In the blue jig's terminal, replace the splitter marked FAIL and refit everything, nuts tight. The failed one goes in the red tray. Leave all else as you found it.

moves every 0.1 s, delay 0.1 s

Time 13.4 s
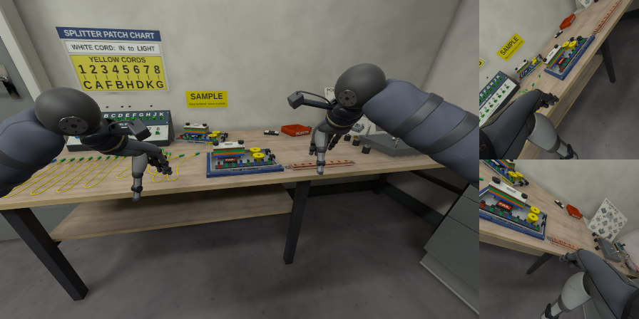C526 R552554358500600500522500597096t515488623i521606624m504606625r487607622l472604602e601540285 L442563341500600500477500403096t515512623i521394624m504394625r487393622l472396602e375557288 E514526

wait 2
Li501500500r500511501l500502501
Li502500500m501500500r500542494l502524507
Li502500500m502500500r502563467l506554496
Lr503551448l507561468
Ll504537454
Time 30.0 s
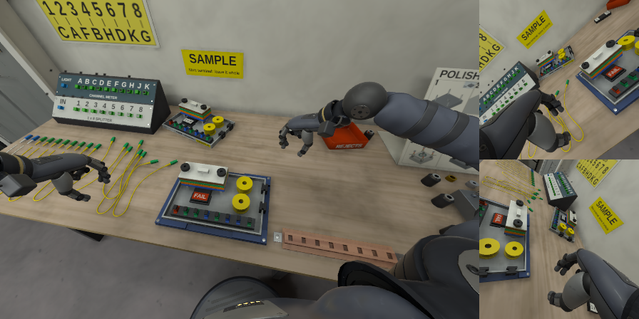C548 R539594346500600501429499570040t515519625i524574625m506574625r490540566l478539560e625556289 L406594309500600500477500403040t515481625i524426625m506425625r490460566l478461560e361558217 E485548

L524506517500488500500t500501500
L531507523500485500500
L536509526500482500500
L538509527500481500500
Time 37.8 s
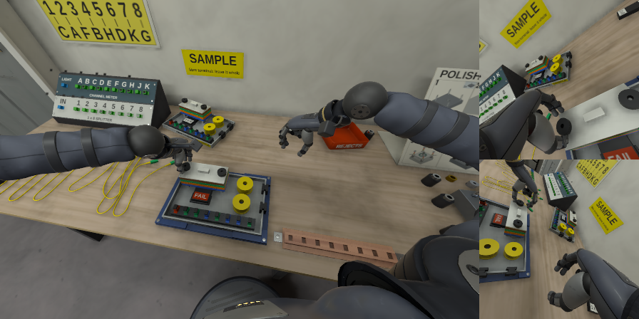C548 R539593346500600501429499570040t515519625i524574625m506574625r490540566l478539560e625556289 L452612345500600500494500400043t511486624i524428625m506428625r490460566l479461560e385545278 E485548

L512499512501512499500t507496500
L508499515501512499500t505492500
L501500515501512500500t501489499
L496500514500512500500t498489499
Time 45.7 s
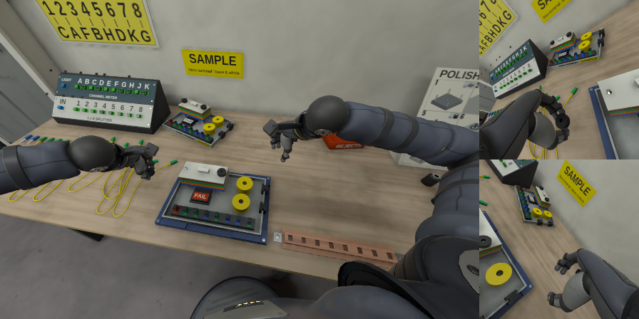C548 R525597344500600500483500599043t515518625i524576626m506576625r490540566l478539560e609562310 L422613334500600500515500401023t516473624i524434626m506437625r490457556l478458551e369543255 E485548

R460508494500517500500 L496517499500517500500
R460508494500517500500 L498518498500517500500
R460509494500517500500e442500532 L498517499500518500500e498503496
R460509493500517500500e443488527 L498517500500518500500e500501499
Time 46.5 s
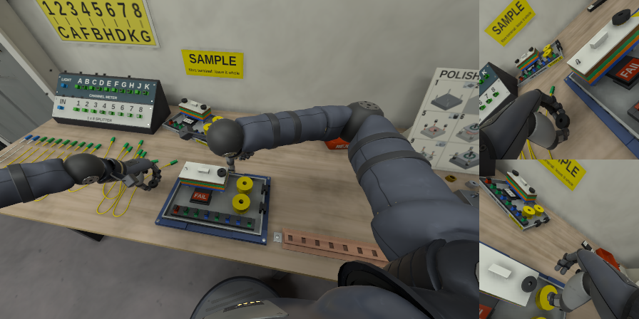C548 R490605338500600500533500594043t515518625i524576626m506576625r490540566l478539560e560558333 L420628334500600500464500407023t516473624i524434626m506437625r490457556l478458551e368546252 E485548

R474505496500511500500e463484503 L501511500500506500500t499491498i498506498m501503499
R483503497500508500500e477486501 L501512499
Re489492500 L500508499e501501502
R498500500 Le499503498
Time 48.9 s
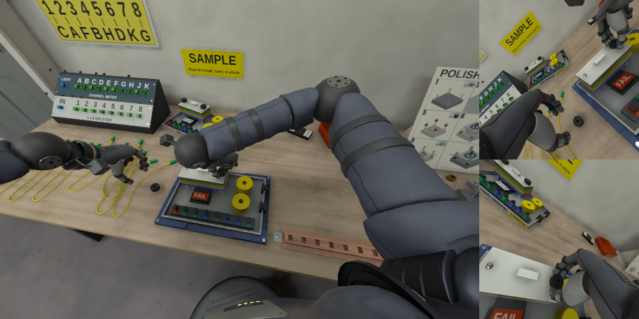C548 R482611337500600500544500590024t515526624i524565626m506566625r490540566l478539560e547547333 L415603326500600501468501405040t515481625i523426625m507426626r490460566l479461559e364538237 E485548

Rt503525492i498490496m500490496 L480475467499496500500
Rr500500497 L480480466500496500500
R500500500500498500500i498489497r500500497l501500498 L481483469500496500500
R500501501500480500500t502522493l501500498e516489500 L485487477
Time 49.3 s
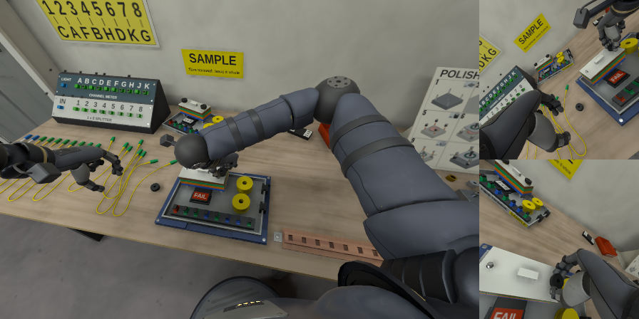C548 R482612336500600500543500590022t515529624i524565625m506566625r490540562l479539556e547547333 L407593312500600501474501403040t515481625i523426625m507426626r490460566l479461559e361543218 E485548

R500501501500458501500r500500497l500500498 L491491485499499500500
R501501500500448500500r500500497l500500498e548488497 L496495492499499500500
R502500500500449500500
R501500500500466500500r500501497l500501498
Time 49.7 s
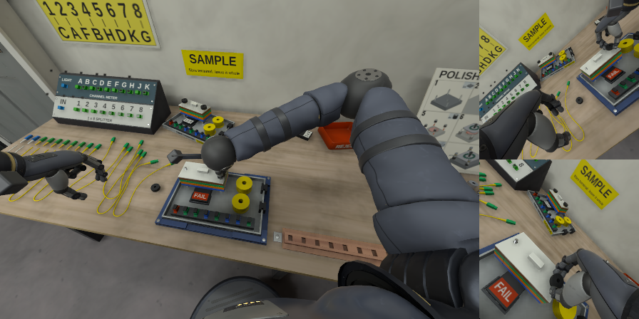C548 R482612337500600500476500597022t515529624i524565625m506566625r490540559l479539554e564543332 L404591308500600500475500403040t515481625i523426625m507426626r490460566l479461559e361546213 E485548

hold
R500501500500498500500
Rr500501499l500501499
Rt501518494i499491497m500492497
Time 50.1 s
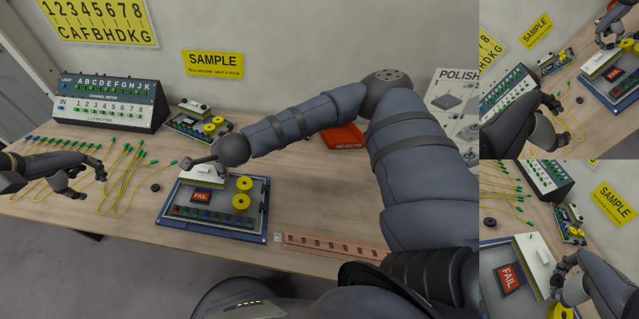C548 R482612336500600500465500594022t515529624i524565625m506566625r490541557l478541552e568543331 L404591308500600500475500403040t515481625i523426625m507426626r490460566l479461559e361546213 E485548

Rt500507498i500496499m500497499
R499501501t500499500i500501500m500501500r500499500l500499501
R499501502t500498500i499502500m500502500
R499501504t500497500i499504500m500503500
R498501506t500497500i500505500m500504500e499498500
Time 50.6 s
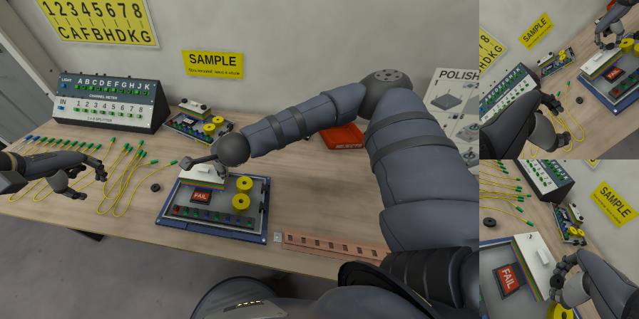C548 R482613337500600500465500594028t515525624i523567625m506568625r490540557l478540552e567543331 L404591308500600500475500403040t515481625i523426625m507426626r490460566l479461559e361546213 E485548

R498501508t500496500i500505500m500504500r500500503l501500502e499497500
R503501510500505500500r500499504
R509501512500510500500i500502500r499501505l501499505
R510501514500512500500r500500505
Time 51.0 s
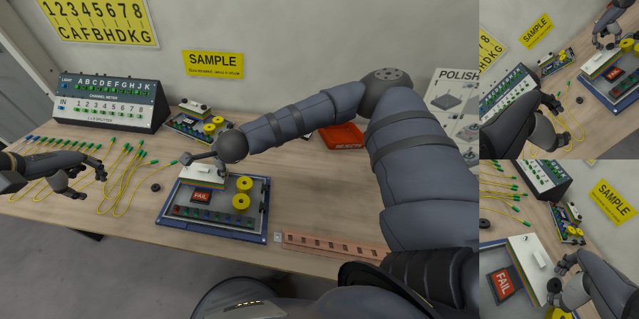C548 R483613341500600500471500596042t516515625i523572625m506572625r490540561l479540555e568542331 L404591308500600500475500403040t515481625i523426625m507426626r490460566l479461559e362546213 E485548

R507501517500513500500t499507499l500499504
R501501517501513500500t501510499r500500502
R495501514501513500500t503510499r500500502
R490500508500513500500t505509500
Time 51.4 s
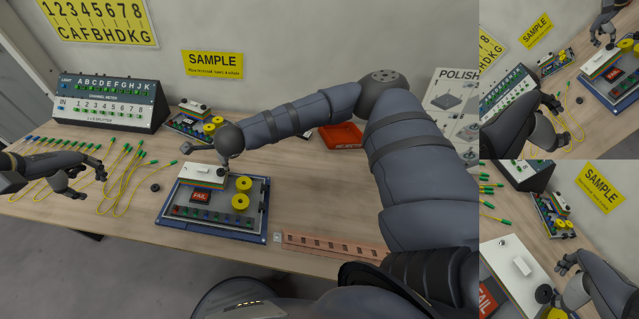C548 R484613347500600500490500599036t511521624i523572625m506572625r490540565l478539559e564543332 L404591308500600500475500403040t515481625i523426625m507426626r490460566l479461559e361546213 E485548

R488500503500513500500t506506500e477499503
R488500497500513500500t506501501
R490499492501513500500t505498501
R494500487501512500500t503496501
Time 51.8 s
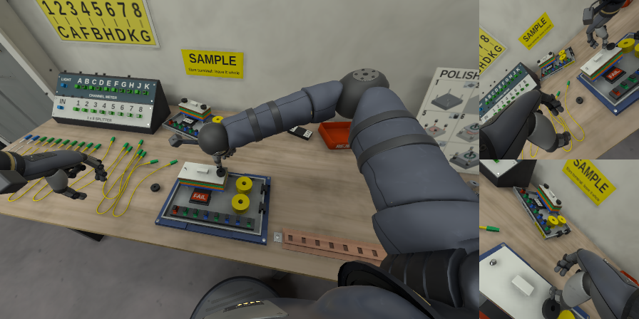C548 R480612346500600500509500600028t517529624i523572625m506572625r490540566l479539559e555543333 L404591308500600500475500403040t515481625i523426625m507426626r490460566l479461559e362546213 E485548

R499500485500512500500t501494501
R505500485500513500500t498492501
R510500486500513500500t496492501
R514500490500512500500t495493501
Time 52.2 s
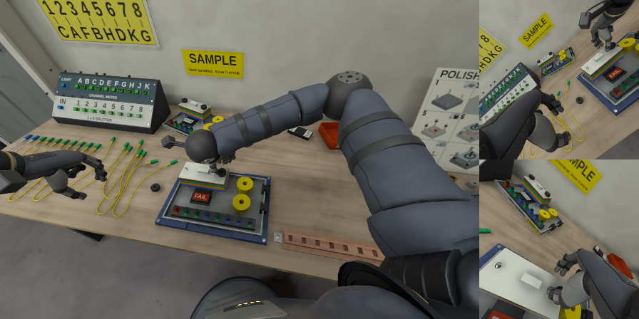C548 R481612341499600500528500596034t522523625i523572625m506572625r490540566l479539559e551545333 L405591308500600500475500403040t515481625i523426625m507426626r490460566l479461559e362546213 E485548

R517501494500512499500t492495500e503498500
R519501500500512499500t492500499
R518500506500512500500t492504499e506494499
R514500510499512500500t495506499e502489498
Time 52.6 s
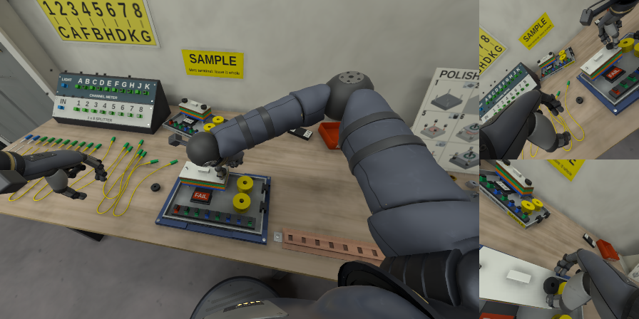C548 R488612340500600500544500590043t513514625i523572625m506572625r490540566l479539559e553544333 L404591308500600500475500403040t515481625i523426625m507426626r490460566l479461559e361546213 E485548

R509500513500513500500t498508499e499492499
R502500513500513500500t502508499
R497499513500512500500t505507500
R493500509500512500500t506504500e483496499
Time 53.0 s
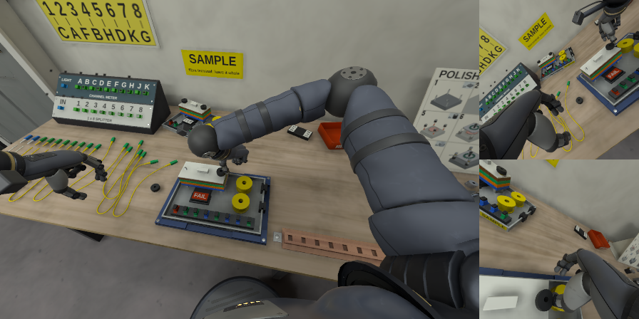C548 R490613345500600500560500580034t509523623i523572625m506572625r490540566l479539559e551542333 L404591308500600500475500403040t515481625i523426625m507426626r490460566l479461559e361546213 E485548

R489500504500513500500t507501501e478491498
R487500498500513500500t507498501e477495498
R486500492500512500500t505494502
R490500487500512500500t503492502
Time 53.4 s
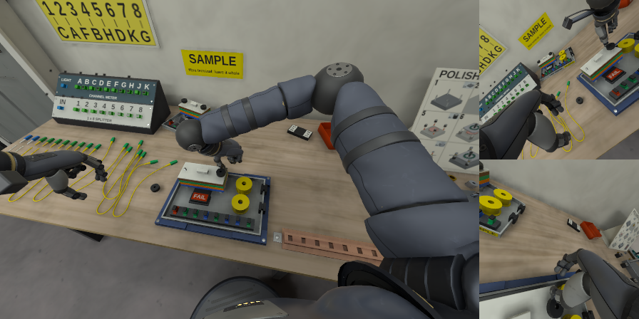C548 R485612345500600500575500567028t519529623i523572625m506572625r490540566l479539559e542541332 L404591308500600500475500403040t515481625i523426625m507426626r490460566l479461559e362546213 E485548

R495501484500512500500t499490502e486499498
R501500483500512500500t497491501e489492497
R505500482500512500500t493493500e492491497
R510500485500512500500t492497500e499491498
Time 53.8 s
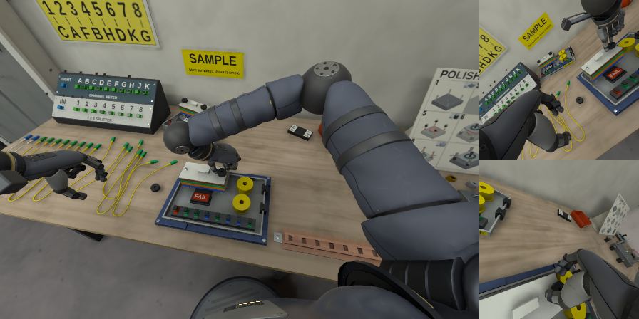C548 R485612338500600500586500551040t521517625i523572625m506572625r490540566l479539559e538538331 L404591308500600500475500403040t515481625i523426625m507426626r490460566l479461559e362546213 E485548

R515500491500512499500t492501499e503489498
R517500497500512500500t494504499e507491499
R516500501500512500500t497507499e510498501
R513500506499512500500t500508499e509502502
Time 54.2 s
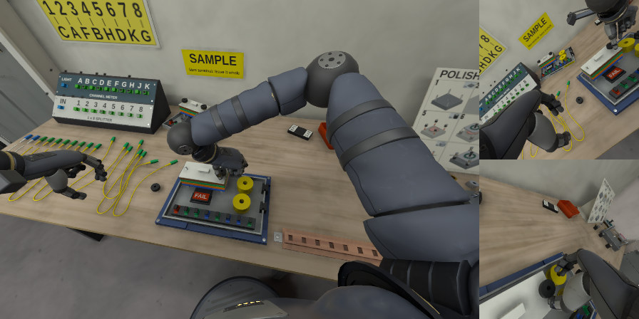C548 R491612335500600501594500535042t511515624i523572625m506572625r490540566l479539559e540535331 L404591308500600500475500403040t515481625i523426625m507426626r490460566l479461559e362546213 E485548

R509500510499512500500t502508499e504497500
R503500511500512500500t505507500e490479493
R498500512501513500500t508505501e481473489
R491499510500513500500t508501501e475475487
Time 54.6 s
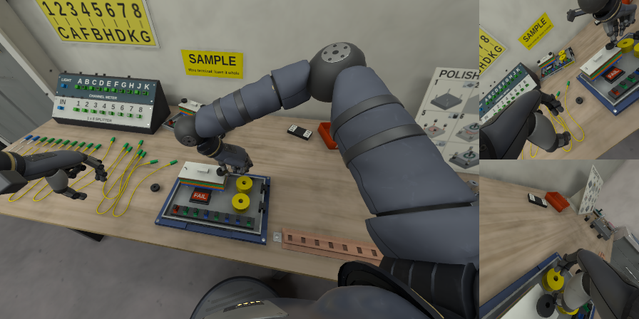C548 R493612339500600500599500517030t510527623i523572625m506572625r490540566l479539559e537529328 L404591308500600500475500403040t515481625i523426625m507426626r490460566l479461559e361546213 E485548

R487500507500513500500t508497501e470479486
R484500501500512500500t506492501e466480483
R483500495500512500500t502489502e465481480
R485500489500512500500t499489502e466481477
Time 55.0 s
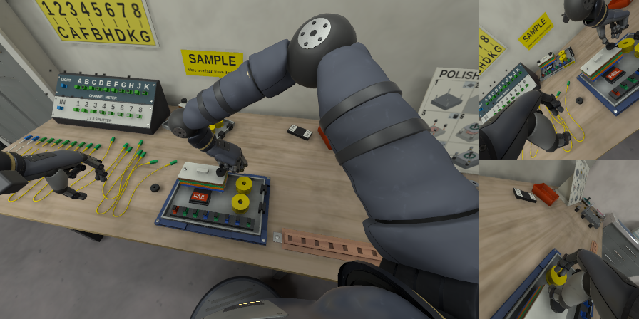C548 R488612340501600500600499498031t521526624i523572625m506572625r490540566l479539559e524520321 L404591308500600500475500403040t515481625i523426625m507426626r490460566l479461559e361546213 E485548

R489499486500511500500t496491501e469482476
R489499490500507501500t493494500e479491484
R489499496t492498500e489501495
R493499501t495501500
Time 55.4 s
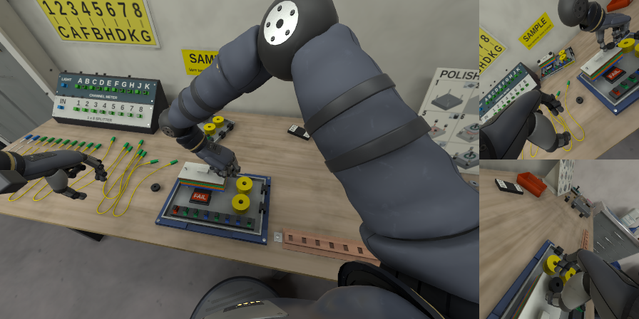C548 R483612336500600500599500487040t516517625i523572625m506572625r490540566l479539559e515516315 L404591308500600500475500403040t515481625i523426625m507426626r490460566l479461559e362546213 E485548

R497500501500500500500t498503500
Rt500504500
hold
Rt500505500i500497500m500498501
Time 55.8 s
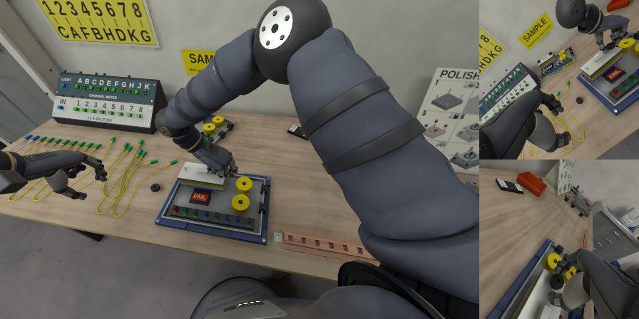C548 R482612336500600500599500486037t515520625i523572625m506572625r490540566l479539559e514517314 L404591308500600500475500403040t515481625i523426625m507426626r490460566l479461559e362546213 E485548

Rt500506500i500495500m500496501
Rt500506499i500495500m500496500
Rt500506500i500495500m500494500
Rt500501500i500495500m500494500
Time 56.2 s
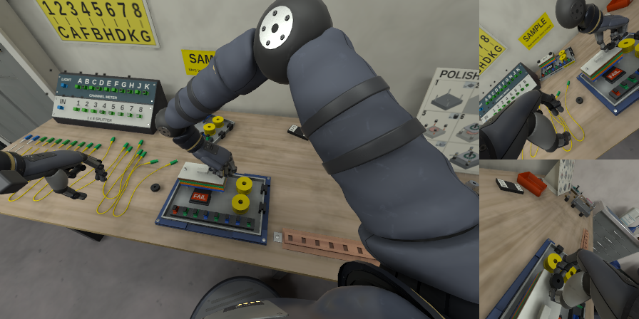C548 R482612336500600500599500487026t515526625i523567625m506567625r490540566l479539559e514517314 L404591308500600500475500403040t515481625i523426625m507426626r490460566l479461559e361546213 E485548

Ri500497500
Rt501504499m500499499
Rt501511497i500497499m500497498r500501499l500501499
Rt502516496i499494498m500495497r500500497l501500497
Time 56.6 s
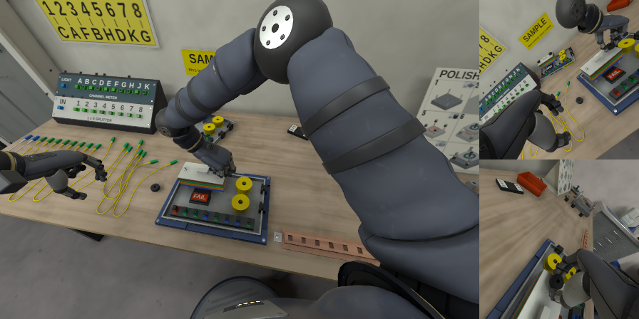C548 R482612336500600500599500487024t515526625i524566626m506565625r490540566l478539559e514517314 L404591308500600500475500403040t515481625i523426625m507426626r490460566l479461559e361546213 E485548

Rt501516496i499493498m500494498l501501497
Ri499492498m500493498r500500497
Rr500500497l501501498
Rt502515496l500500498
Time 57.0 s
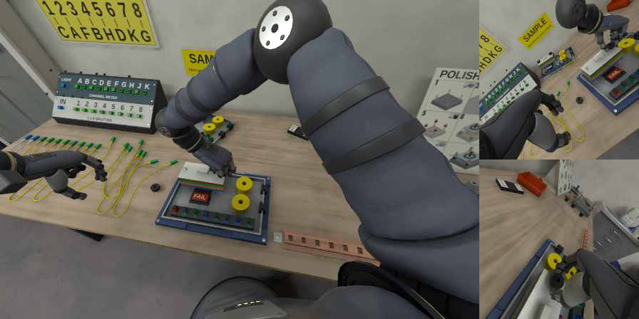C548 R482612336500600500599500487023t515527624i524565625m506565625r490540562l479540556e514517314 L404591308500600500475500403040t515481625i523426625m507426626r490460566l479461559e361546213 E485548

Rr500500497l500500498
hold
Rr500501497l500501498
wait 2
R501499500500497500500r499501499l500501498
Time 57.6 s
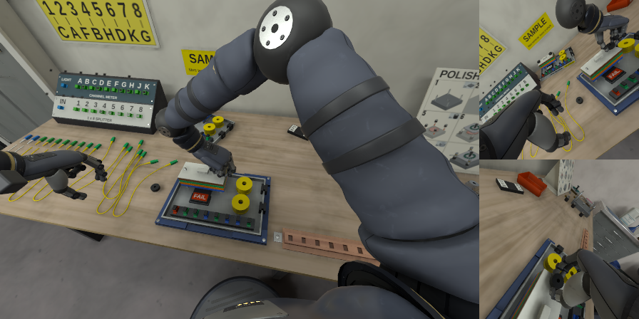C548 R482612336500600500599500487023t515527624i524565625m506565625r491541558l479541552e514517314 L404591308500600500475500403040t515481625i523426625m507426626r490460566l479461559e361546213 E485548

R501500500500479500500e511501507
R501500500500459500500e525506516
R501500500499448500500r500501499e535511521
R501500500500446500500e540517523
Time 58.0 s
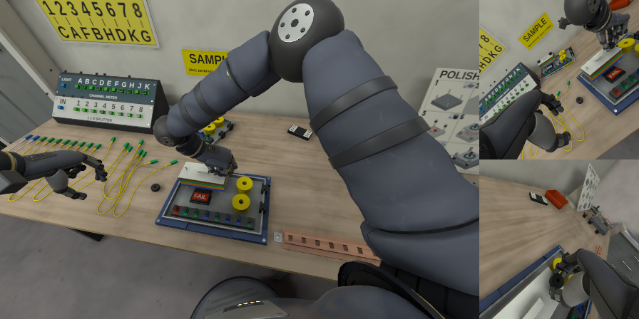C548 R483612336500600499593500538022t516527624i524565626m506565625r490542557l478542551e524519320 L404591308500600500475500403040t515481625i523426625m507426626r490460566l479461559e362546213 E485548

R500500500500446501500e545524524
R499500500500446501500e548525521
R499500501501446501500e547517513
R500500501501446501500
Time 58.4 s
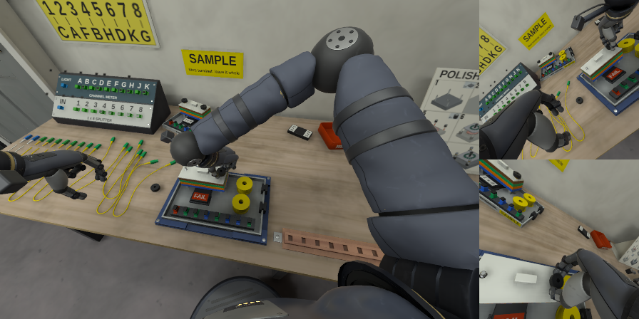C548 R482612336500600499535501594022t516527624i524565626m506565625r490542556l478542551e543528329 L404591308500600500475500403040t515481625i523426625m507426626r490460566l479461559e361546213 E485548

R500500500501446500500
R500499500501448500500e546495496
R500497500500466500500
R501496500500488500500
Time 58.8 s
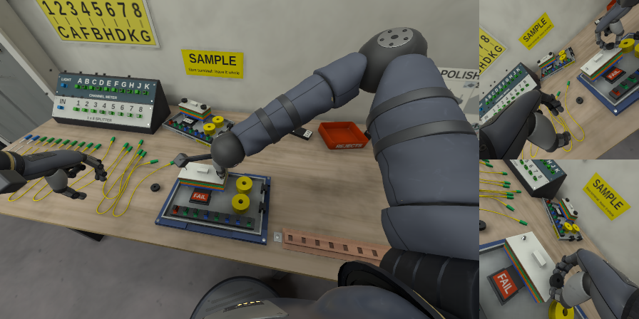C548 R482611336500600500467500594022t516527624i524565626m506565625r490542556l478542551e561526328 L404591308500600500475500403040t515481625i523426625m507426626r490460566l479461559e361546213 E485548

R500497500
hold
Rt500515496m500494497r500501499
hold
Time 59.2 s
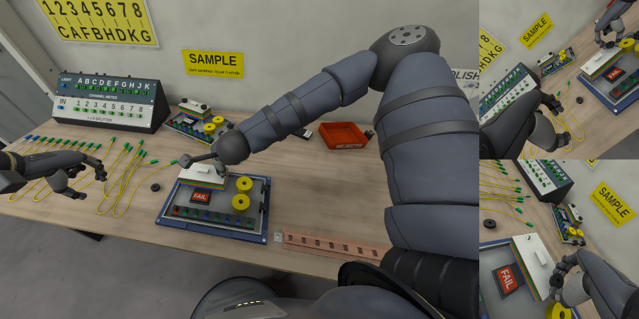C548 R482610336500600500465500594022t516527624i524565626m506565625r490542556l478542551e562526328 L404591308500600500475500403040t515481625i523426625m507426626r490460566l479461559e362546213 E485548

R500499500 L501500500t500503500i500497500m500497500
R500495500 L507502503t500511500i500488500m500489500
R501489501 L515504507t500519500i500481500m500481500
R510486506 L526506513500499500500t500518500i500482500m499483500e502482527
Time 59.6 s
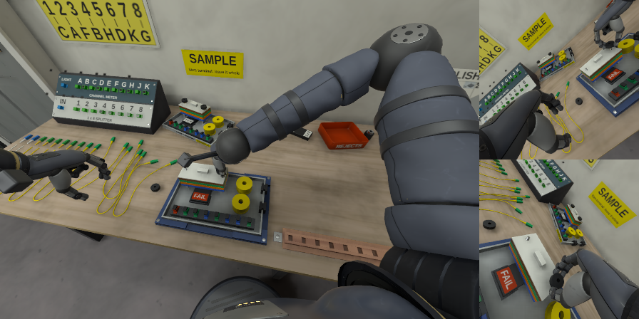C548 R483608337500600500466500594022t515528624i524565626m506565625r490543556l478542550e563525327 L408592309500600500475500403060t515490625i523415626m507415626r490460566l479461559e362544216 E485548

R520485512 L536508518
R533490519 L542509520500499500500
R543496525e549503485 L544510521500498500500
R548500528500499500500e551507482 L544510521
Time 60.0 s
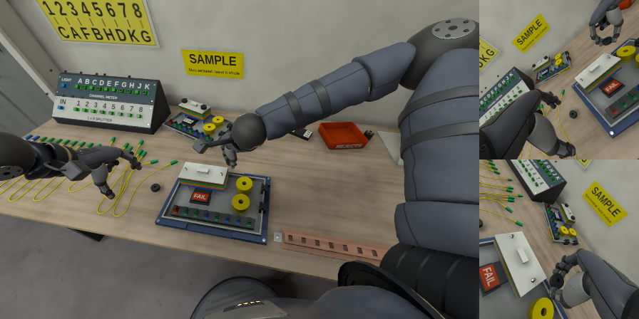C548 R495604344500600500466500594022t515528624i524565626m506565625r490543556l478542550e579524323 L424596318500600500477500403082t515502625i523404626m506405626r490460566l479461559e364535236 E485548

R548500528e553519481 L544509521501499500500
R548500527 L543510521501498500500
R548503527e543522478 L543511521e527492551
R543511526e535525481 L544510521500499499500e531494549
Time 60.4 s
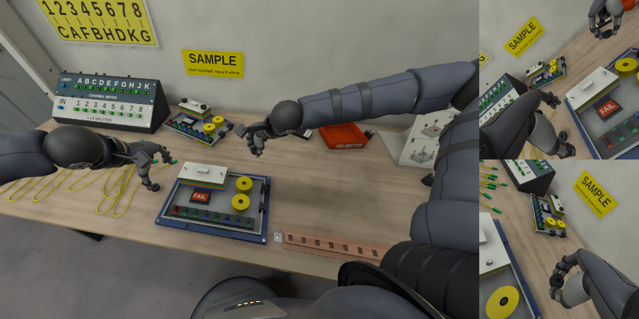C548 R516604357500600500465500594022t515528624i524565626m506565625r490543556l478542550e600532314 L443600327500600500479500402082t515502625i523404626m506405626r490460566l479461559e374530259 E485548

R538523522 L543510521500498500500
R526537515 L541513521
R514546508e504528502 L539517520501499500500
R506545504 L529522514501498499500
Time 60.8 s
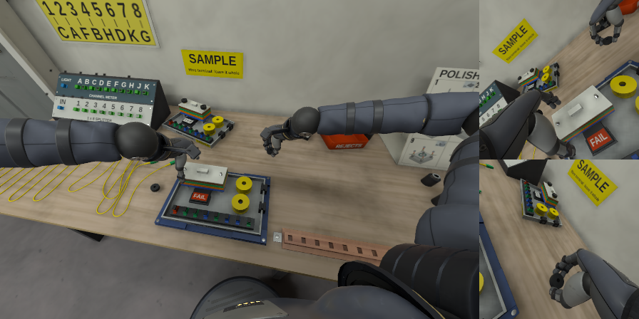C548 R528619364500600500465500594022t515528624i524565626m506565625r490543556l478542550e607544311 L462607337499600500481500402082t515502625i523404626m506405626r490460566l479461559e388532278 E485548

R502536501 L518524508
R499524499 L508522503
R499516499 L501519501500500500500e505510506
R499508500 L499517499
